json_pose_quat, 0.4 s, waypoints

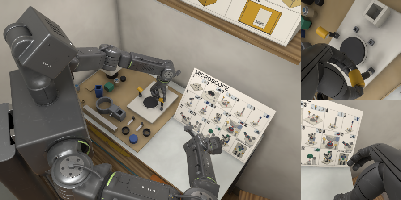R 550 -92 270, 0 31 -95, 100 -1 0, 55, tips 13 6 104, 20 73 105, 5 73 106, -8 34 55, -18 32 50. L 518 312 106, 2 -50 -86, 46 -76 46, 25, tips 12 -20 105, 20 -57 106, 6 -58 105, -8 -36 47, -18 -35 43. Base. Camera 149 -554 1278, 21 59 -78, 94 -34 0
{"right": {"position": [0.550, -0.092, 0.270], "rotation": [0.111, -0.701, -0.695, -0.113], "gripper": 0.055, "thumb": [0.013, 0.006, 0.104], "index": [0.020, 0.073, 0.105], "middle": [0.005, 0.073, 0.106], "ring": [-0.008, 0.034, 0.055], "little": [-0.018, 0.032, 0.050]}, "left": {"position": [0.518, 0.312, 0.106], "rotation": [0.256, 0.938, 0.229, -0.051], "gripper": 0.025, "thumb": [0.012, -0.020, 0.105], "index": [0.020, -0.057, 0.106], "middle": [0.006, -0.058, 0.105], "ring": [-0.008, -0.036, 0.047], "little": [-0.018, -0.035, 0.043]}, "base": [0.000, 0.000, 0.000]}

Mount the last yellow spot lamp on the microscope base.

{"right": {"position": [0.550, -0.093, 0.270], "thumb": [0.013, 0.005, 0.104], "little": [-0.018, 0.033, 0.050]}, "left": {"position": [0.518, 0.310, 0.104], "rotation": [0.247, 0.936, 0.245, -0.054], "gripper": 0.010, "thumb": [0.013, -0.036, 0.101], "index": [0.019, -0.046, 0.103], "middle": [0.006, -0.051, 0.103], "ring": [-0.008, -0.036, 0.046]}}
